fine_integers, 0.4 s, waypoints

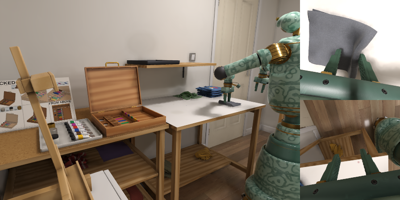R 380 -248 97, 11 0 -99, -99 1 -11, 46. L 439 118 37, 0 -5 -100, -1 100 -5, 40. Base. Camera -501 1449 397, 83 -51 -23, -52 -85 0
38040,-24757,9664,-21610,21721,-1161,4572,43862,11825,3714,91,-31367,717,3984,0,0,0

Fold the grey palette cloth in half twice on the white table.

38032,-24742,9671,-21609,21721,-1162,4572,43827,11665,1285,77,-31345,987,3983,-1,3,3
